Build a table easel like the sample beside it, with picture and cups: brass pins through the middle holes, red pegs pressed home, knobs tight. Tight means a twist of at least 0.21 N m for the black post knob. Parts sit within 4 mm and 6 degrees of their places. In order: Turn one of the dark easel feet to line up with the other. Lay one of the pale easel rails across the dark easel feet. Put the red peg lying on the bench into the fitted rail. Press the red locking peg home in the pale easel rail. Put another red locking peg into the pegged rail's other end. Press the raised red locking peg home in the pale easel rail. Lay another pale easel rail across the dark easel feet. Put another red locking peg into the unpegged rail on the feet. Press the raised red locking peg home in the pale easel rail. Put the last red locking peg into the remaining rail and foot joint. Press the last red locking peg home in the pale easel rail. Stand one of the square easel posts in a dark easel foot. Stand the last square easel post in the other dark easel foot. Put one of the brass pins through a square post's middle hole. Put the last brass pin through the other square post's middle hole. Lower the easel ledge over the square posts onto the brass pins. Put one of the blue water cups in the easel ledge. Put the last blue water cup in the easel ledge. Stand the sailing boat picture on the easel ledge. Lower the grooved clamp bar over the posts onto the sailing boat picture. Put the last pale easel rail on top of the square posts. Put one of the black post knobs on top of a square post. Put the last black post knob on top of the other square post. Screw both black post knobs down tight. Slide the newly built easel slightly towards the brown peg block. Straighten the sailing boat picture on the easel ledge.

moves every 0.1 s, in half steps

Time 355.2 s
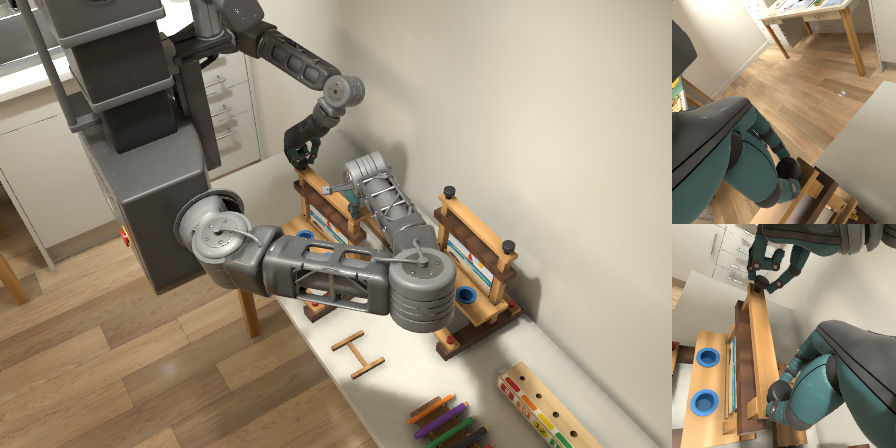C547 R499765510500600501487499599013t517528624i515567625m506545563r490543556e524698400 L468766550499600500597501523014t515473624i517434626m507455563r490457555e423705603

R500502500500480500500t499494500i500505500m500500502r500499502 L499500502500480500500t500505500i500495500m500501503r500501503
R500500500500454500500m500500506r500499505 L500500500500454500500i499496500m500501506r500502506
R499500502500436500500t498497500i500501500r500499505e507520516 L500500500502436501500m500500506r500502508e462504522
R499500502500424500500m500500506r500499506e511550525 L500500500500424500500i499500500m500500506
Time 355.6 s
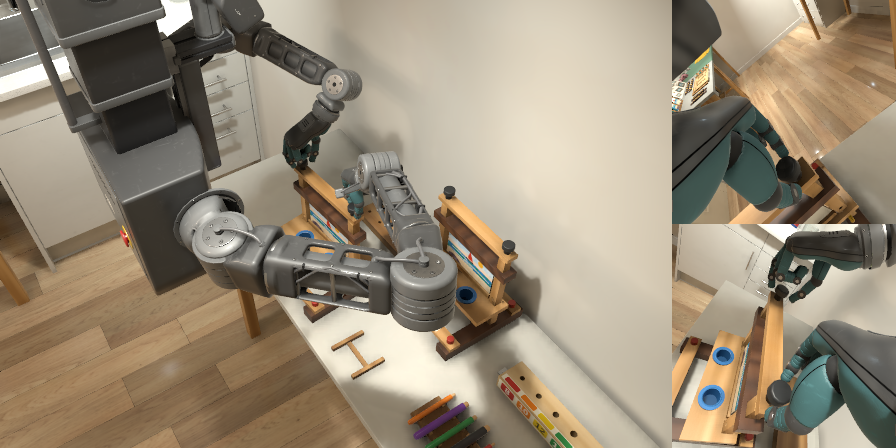C547 R499765510500600500461500592021t516523624i515572625m507544568r490542560e525700402 L468766550499600500586501550020t514477624i516429626m507456568r490459561e418706605

R500500500500412500500t499500500m500500502r500499505 L499500502501414498500m500500505r500501504
R500500500500404500500m500500502r500499504 L499500502501404498500m500500504e422500531
R502500501500398500500m500500502 L500500500500398500500i499500500r500500502
R500500500500394500500 L500500500498396499500e407496525
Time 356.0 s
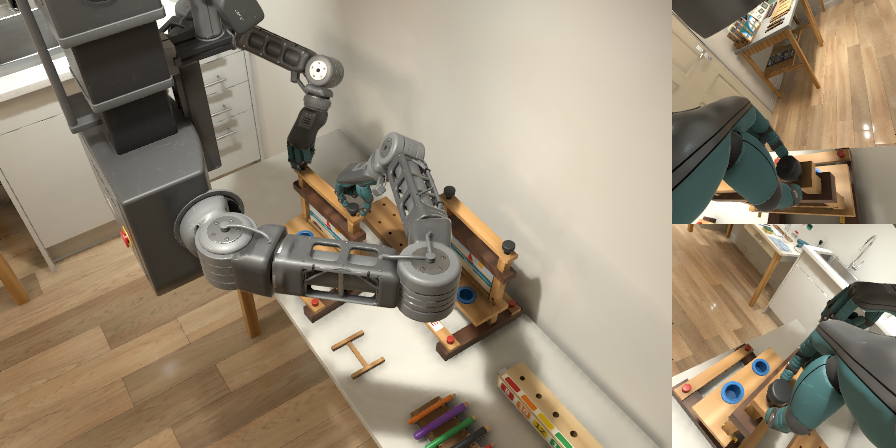C547 R499765510500600500412500547021t515522624i515571625m507544571r490540566e528708414 L468766550499600501536499593020t514478624i515429626m507456573r490460565e403706611

R499500502500392500500m500500502 L499500502498394499500t501500500
R500500500500394500500 L499500502501396498500
R500502500500400500500m500500502e498498591 L500500500501400498500e416486505
R500502500501406498500e495482580 L499500497499406497500
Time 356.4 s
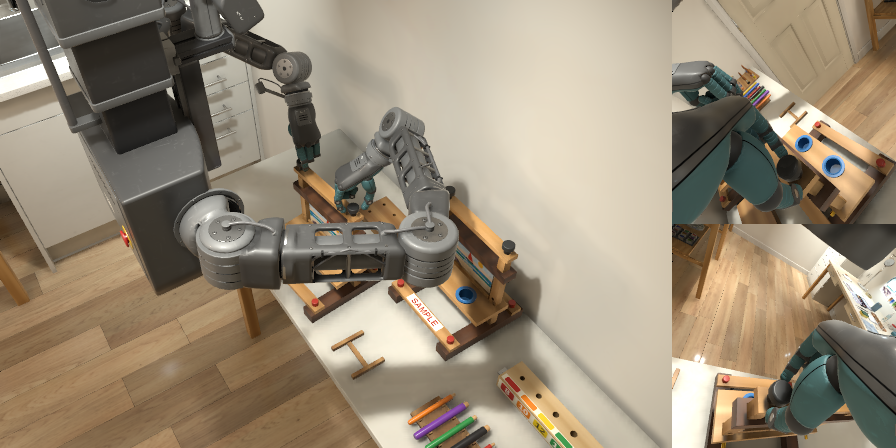C547 R499765510499600501404499473020t515522624i515571625m507544573r490540566e529710433 L468766550499600501462499592020t515478624i515429626m507456574r490460566e384704614

R502500501499414497500m500499501 L500500500498414499500
R502500501499420497500 L500500500498420499500
R500500500498432499500e491478548 L501498498500432500500
R500500500498462499500 L501498498498460499500
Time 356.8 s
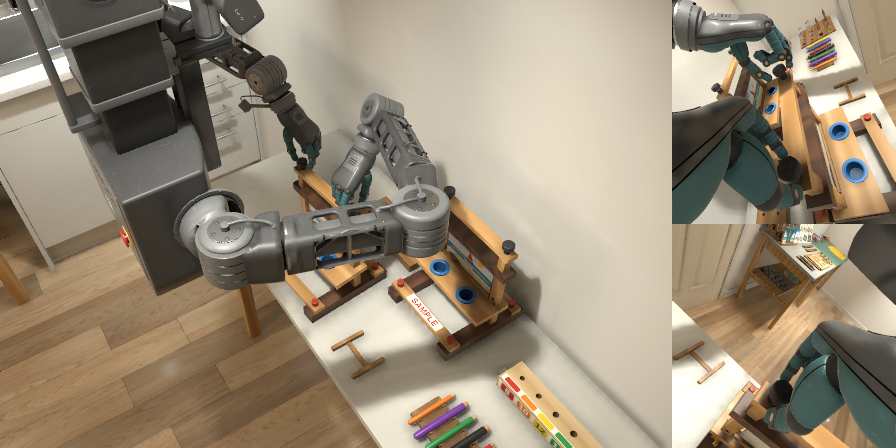C547 R499765510500600500434500425020t515522624i515571625m507543574r490540566e527707446 L468766550499600500418499557020t515478624i515429626m507456574r490460566e375703614

hold
R501502498500498500500 L500500500500498500500
R500500500
L500500500
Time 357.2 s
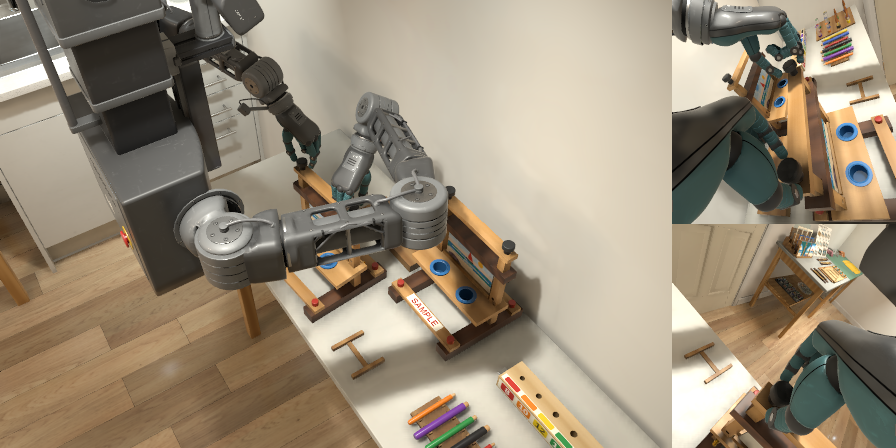C547 R499765510500600500439500421020t515522624i515571625m507543574r490540566e527705447 L468766550500600500414500552020t515478624i515429626m507456574r490460566e375703614

Rt500505500i500495500 Lt500495500i500506500
R500500500501502498500
Ri500495500 L500502500500502500500i500507500
R500500500500502500500t500504500i500495500 Lt499496500
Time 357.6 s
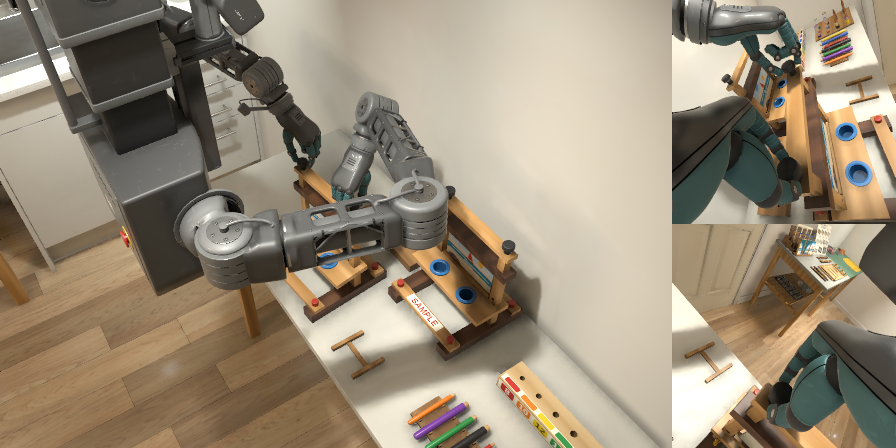C547 R499765510501600500438501421014t515527624i515567626m507543574r490540566e527705447 L468766550500600500415500552014t515474624i515434626m507456574r490460566e375703614

R500500500500502500500t500501499i500497499 L500500500500502500500t501488497i502514496r500500499
R500500500500504500500t502521494i504479493m500500498r500500498 L500500500500504500500t503469488i506531486m500500497r500500497
R500500500500514500500t504536484i507465483m500500497r500500497 L500500500500514500500t506458479i509541476
R500500500500540500500t505544477i508459476m500500497r500500497 L500500500500540500500t505462482i508537480m500500497r500500497
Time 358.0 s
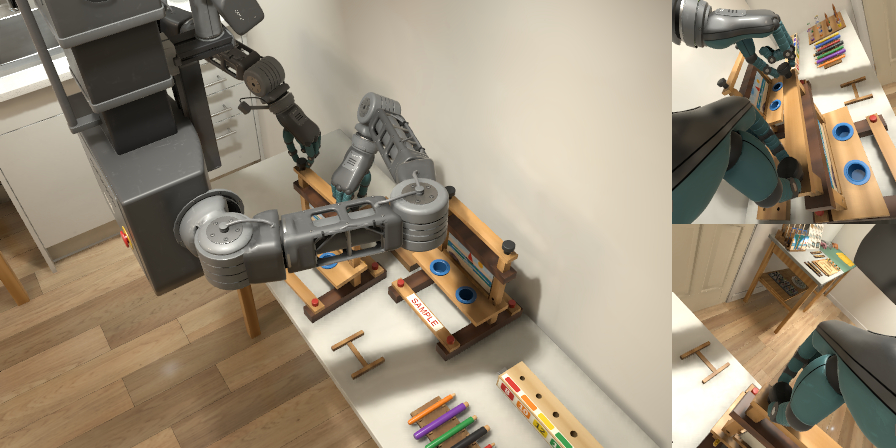C547 R499765510501600500432500427010t515529624i516564625m507543572r490540563e527706446 L468766550500600500419500559010t516471624i515437625m507456571r490460563e375703614

R500500500500564500500t506542478m500500497r500500497e510502455 L500500500500564500500t503464484i507536482m500500497r500500497
R500500500500580500500i508459477m500500497r500500497 L500500500500580500500t502468487i506533485m500500497r500500497e541512501
R500500500500590500500t506539481i508461479m500500497r500500497 L500502500502592501500t501472489i505529487m500500497r500500497
R501500498502598501500t505534484i506464482m500500497r500501497e507500412 L500502500500600500500t500478492i504523491m500500497r500499497
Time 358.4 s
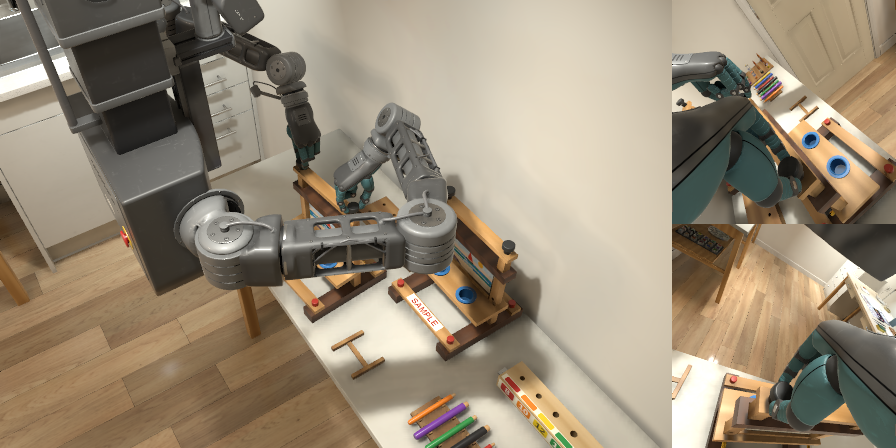C547 R499765510501600500402501478009t515530624i515565625m507543568r490540560e529706435 L468766550499600501467499594010t516472624i517436626m507456567r490460559e383705614

R501500498502604501500t505531487i506467485m500500497r500501497 L500502500499604502500t500483495i502519494m500500497
R500500500500606500500t505528489i505471488m500500497 L500502500499608502500t500485496i500517495m500500497r500499498
R500500500500608500500t504525491i504474490m500500497r500501498e489486403 L500500500500608500500t501485496i501516495m500500497r500499498
R500500500500604500500t503523492i504476491m500501498 L500500500500604500500t501486496m500499498e593502475
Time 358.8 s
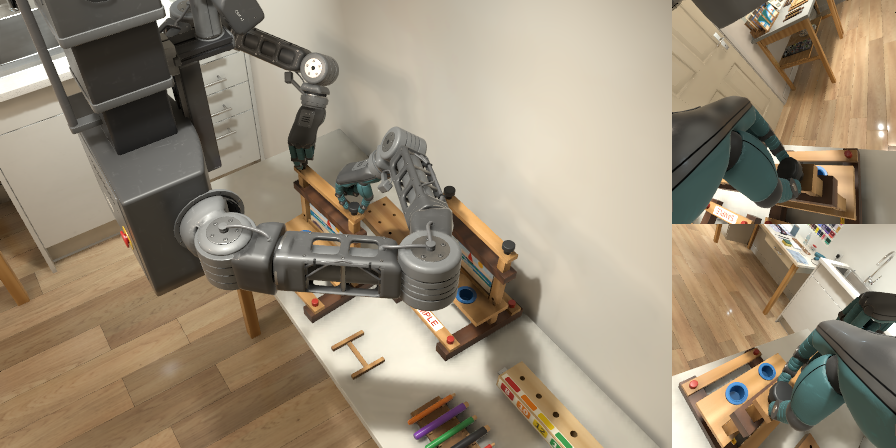C547 R499765511500600500415500553009t514530624i520565626m507543564r490542557e528705415 L468766550500600500542501591011t515472624i515436626m507456563r490458557e401708611

R501500498502596501500t503521493i502477492m500501498r500501499 L500502500502596501500t501487496i502514495r500499499e586492471
R500502500503588499500t506526490i501472488m500501499r500501499e484464444 L500500500502590501500t501485496i503515495e577482471
R498500499501580498500t507527490 L500500500502580501500t501482495i503518494
R499500497500572500500t506526490i505473489 L499500502502574501500t502475491i505525490
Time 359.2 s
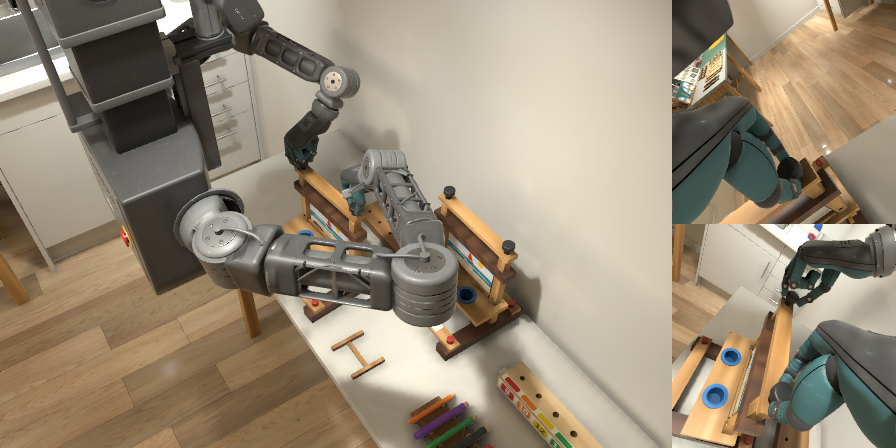C547 R499765510500600500462500592010t516530624i515565625m507545563r490543556e525698403 L468766550499600500587501549012t516473624i516436626m507455563r490457556e417706606

R498500499500568500500e493496480 L499500502500568500500t502472490i505527489e543492474
R503500499500550500500 L499500502500548500500t503472490
R502500501500524500500 L501500503500522500500t508473491
Rt503527489i505472488 Lt509475492i505524491
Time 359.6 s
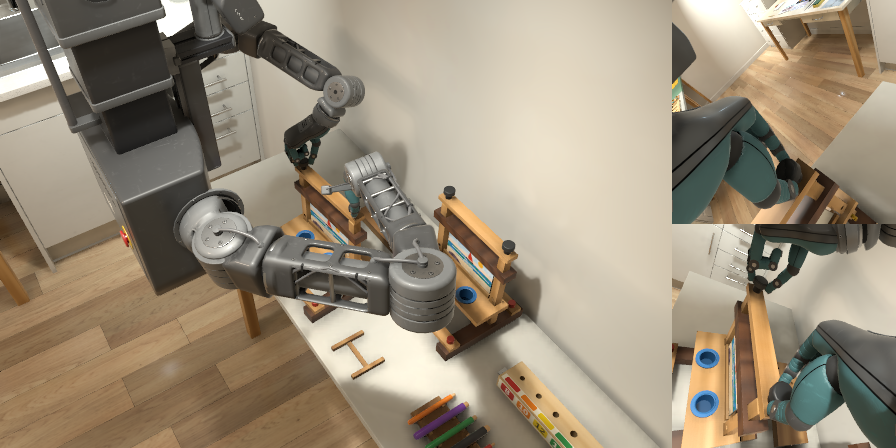C547 R499765510499600501489499599010t517530624i515565625m507545563r490543556e524698400 L468766550499600500598501522012t513473624i515437625m507455563r490457556e423705602

L501500498t508477493i504521492
Lt505480494i501518493
Lt504482495i497517494
Rt502521493i504478492 Lt504487497i501513496
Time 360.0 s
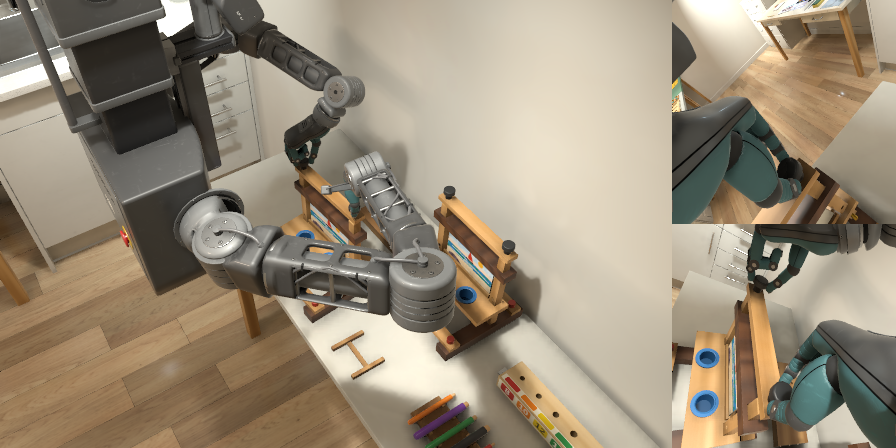C547 R499765510499600501489499599010t517530624i515565625m507545563r490543556e524698400 L468766550499600500598501522012t516473624i515437626m507455563r490457556e423705602

Rt500507498i501492498 L500500500501498498500t501495499i503505499
R500500500501498498500t500499500i500501500 L500502500t499501500i502500500
R500500500501494498500t500497500i500503500 L499502502500496500500t498503500i501497500
R500502500498490499500t500495500i500505500 L500502500500490500500t498505500i501496500
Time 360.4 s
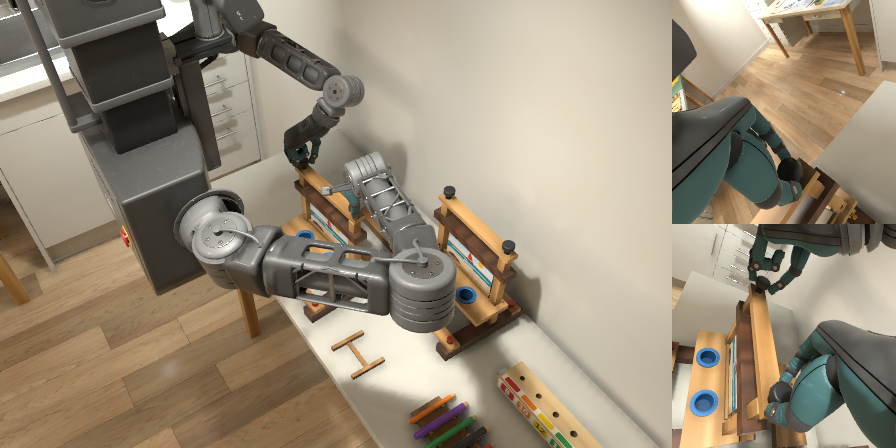C547 R499765510500600501486499599015t517527624i515568625m507545563r490543556e524698400 L468766550500600500597500524016t515476624i517434626m507455563r490457556e423705603

R500502500497468501500 L500500500500466500500t499505500i500493500m500501505r500502504
R500500500500444500500i500501500 L500500500500444500500t500502500i499495500m500501506r500503506
R499498502502430501500i500501500m500499505r500498504e508540518 L501500503500430500500t501499500i498498500m499500506r500502506e455502525
R500500500500418500500t499499500m500500506r500499505e513560529 L500500500500418500500m499500506r500500506
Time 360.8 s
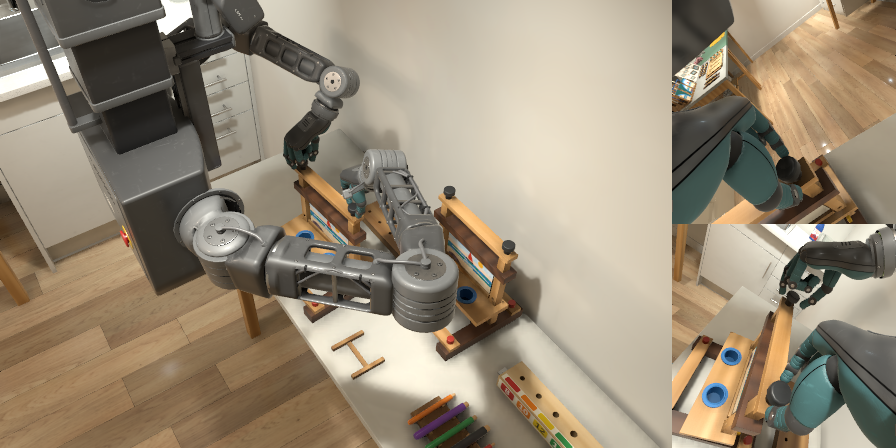C547 R499765510500600500448500586019t516523624i515571625m507544566r490542558e525701403 L468766550500600501579500562021t515478624i516429626m506456569r490460562e417706606

R500502500500408500500m499500506r500499505 L500500500500408500500m500501505
R500500500500400500500m499500506r500499506 L500500500500402500500m500500502e415502531
R500500500500394500500m500499504r500499505 L500500500498396499500m500500502r500500501
R500500500500392500500m500499503r500499504 L499500502499394497500e400494525
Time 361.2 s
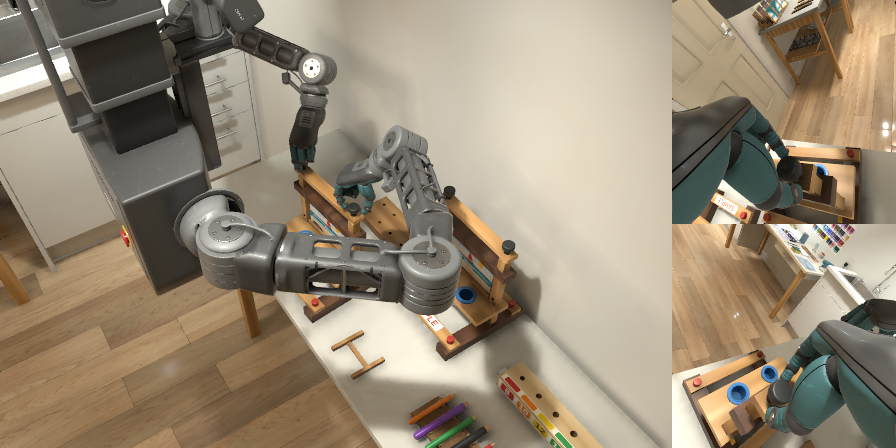C547 R499765510500600501404500529020t516523624i515572625m506543572r490541565e528709416 L468766550499600501517500599020t515477624i516429626m506456573r490460566e400706612

R500502500500392500500i500499500m500500502 L497500501501394498500
R500500500500398500500 L498498499500398500500
R500500500498402499500e497488589 L500500500498402499500e421486505
R502502501499410497500 L500500500499410497500
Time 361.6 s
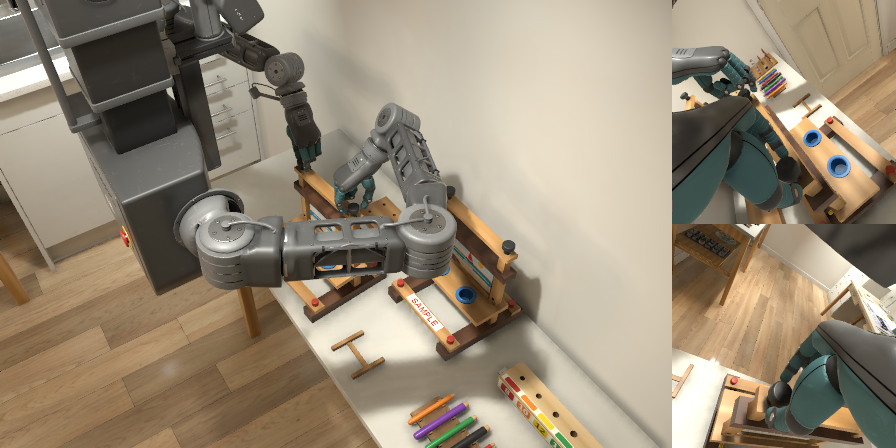C547 R499765510500600500410500457019t516523624i515571625m506543574r490540566e529710435 L468766550499600501447499585020t515477624i516429626m506456574r490460566e382704614

R502500501499418497500e491480567 L500498500499420497500
R500502500499424497500 L499500497498424499500
R500500500500446500500e492478542 L501500498498444499500
R500500500500476500500 L501498498500474500500
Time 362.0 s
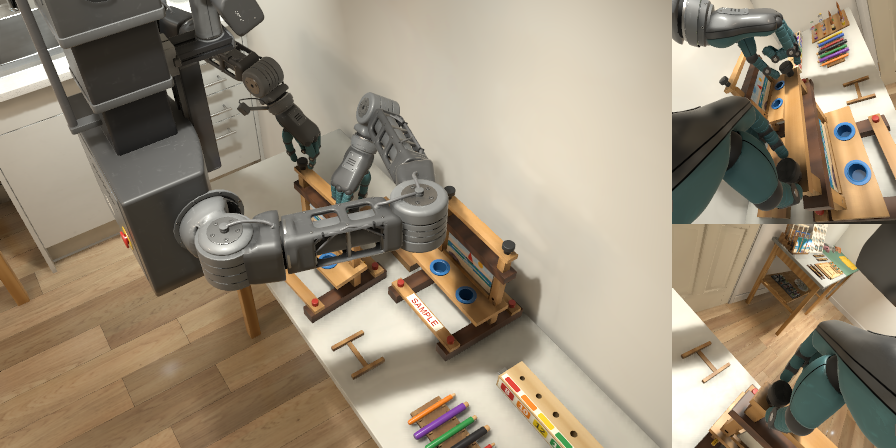C547 R499765510500600500438500421019t516523624i515571625m506543574r490540566e527706446 L468766550500600500415500553020t515477624i516429626m506456574r490460566e375703614

hold
hold
L499500502500500500500
hold
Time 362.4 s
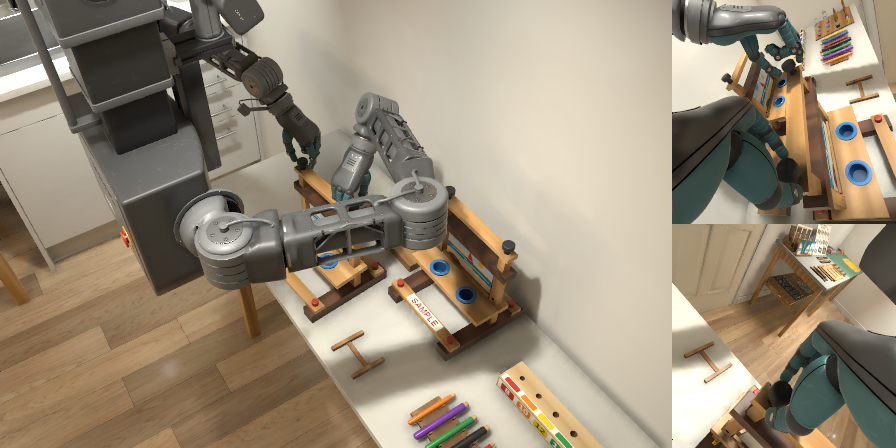C547 R499765510500600500438500421019t516523624i515571625m506543574r490540566e527705447 L468766550500600500415500552020t515477624i516429626m506456574r490460566e375703614

Rt500504500i500495500 Lt500495500i499507500
hold
R502500501500502500500i500495500 L500502500500502500500t500495500i500507499
Rt499503501i500495500 Lt500499500
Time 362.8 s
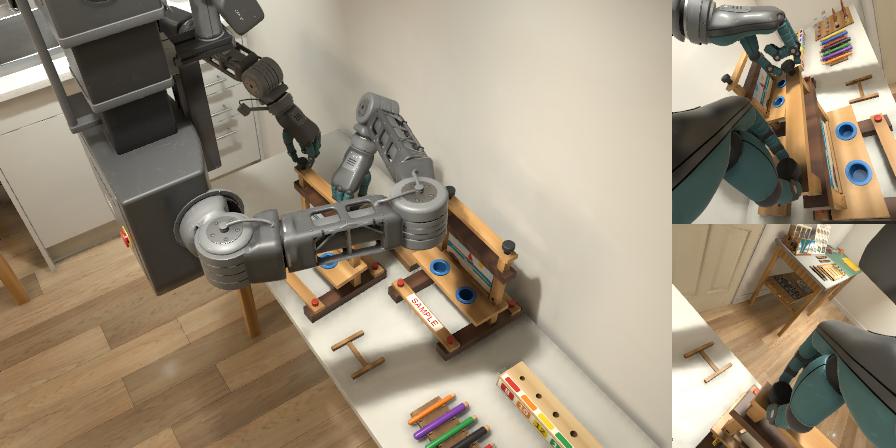C547 R499765510500600500438500422014t515526624i515567626m506543574r490540566e527705447 L468766550500600500415500553013t515474625i515435626m506456574r490460566e375703614

R500500500500502500500i500499500 L500500500500502500500t501485496i503517495m500500498r500500499
R500500500500504500500t501510498i502488497 L500500500500504500500t503472490i505528489m500500497r500500497
R500500500500512500500t503529488i505470487m500500497r500500497 L500500500500512500500t504464484i507535483m500500497
R500500500500538500500t505541479i508458477 L500500500499538502500t504466485i507533484m500500497r500500497
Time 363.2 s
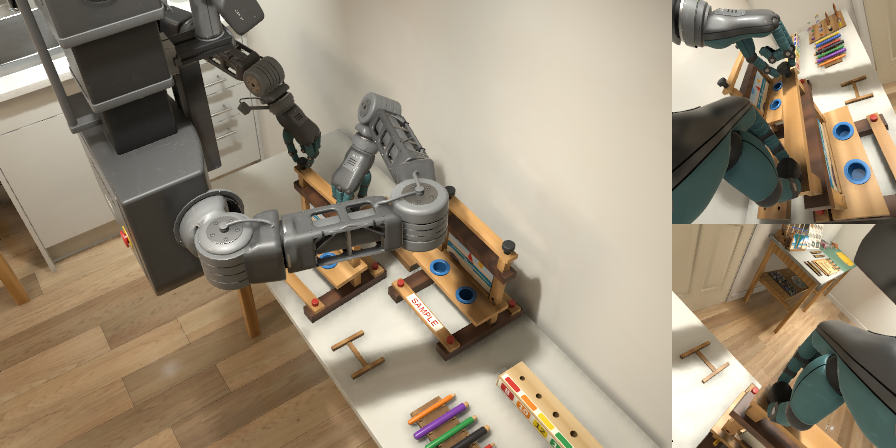C547 R499765510500600500432501426010t515529624i517564625m506543572r490540564e527706446 L468766550500600500419500559010t516472624i515436625m506456571r490460563e375703614

R500500500500562500500t504537482i506463480m500500497r500500497 L500500500499562502500t503468487i506533485m500500497r500500497
R501500498500578500500t506536483i506462481m500500497r500500497e510504443 L502500501500578500500t502472489i506530487m500500497
R500500500500588500500t507534485i506464483m500500497 L500500500500590500500t501475491i505527489m500500497r500500497e554520503
R500500500500598500500t507531487i505467485m500500497r500500497 L500500500500598500500t501479493i504522492m500500497
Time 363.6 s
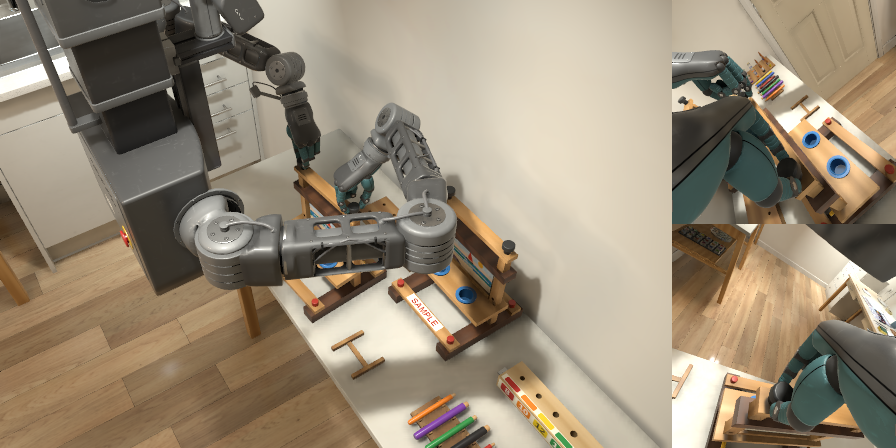C547 R499765511501600500403501477010t513529624i516564625m506543569r490540561e529707435 L468766550499600500465500594011t516472624i515436625m506456567r490459559e382705614

R501500498500604500500t507528489i505471487m500500497r500501497e503496404 L501500498500604500500t500482494i503519493m500500497r500499497
R501500498503606499500t506524491i504475490m500500497 L500500500500608500500t500484495i503518494m500500497
R503500499503606499500t506520493i503478492m500500497r500501498 L500500500500608500500m500500497r500499498e596504482
R500500500500604500500t505518494i502480493m500500497r500501498e486482409 L500500500500604500500t500482495i503519494m500499498r500499499
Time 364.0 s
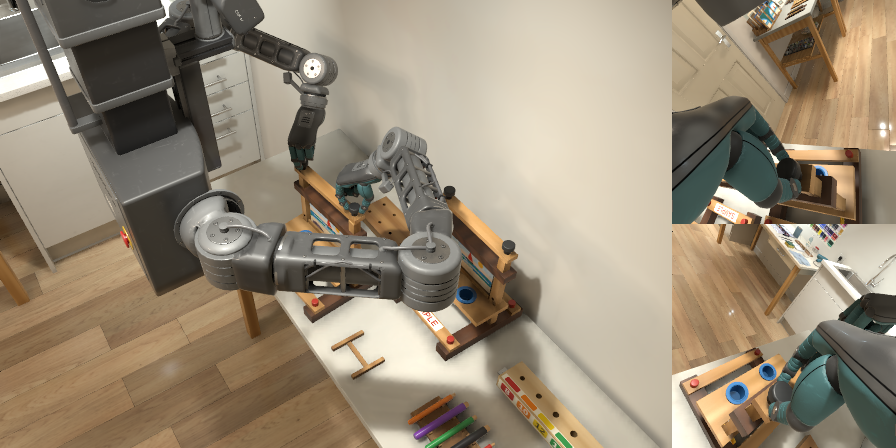C547 R499765510500600500414500551011t515529624i516564625m506544565r490541558e528706415 L468766550500600500540500591011t516472624i515436625m507456563r490458557e401708612

R500500500500596500500t505520494i502478493m500501498 L500500500502596501500t501479494i504521493e589494471
R500500500503588499500t504524492i504476491r500501499e484462444 L500500500502590501500t501477493i504523492r499499499e578484474
R498500499503580499500m500501499r500501499 L499500502502582501500t501478493
R499500497500574500500t503522493i502478492 L501500503502574501500t501480494i503521493
